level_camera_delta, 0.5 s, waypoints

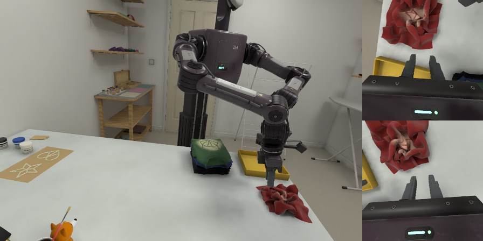R 360 416 570, 18 98 1, -25 5 -97, 25. L 417 418 706, 2 97 -22, -100 0 -10, 29. Base. Camera 548, 2 34 94, 100 -7 0

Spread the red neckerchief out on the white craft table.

R525583495500500500500 L486581479500501500500 B500500500
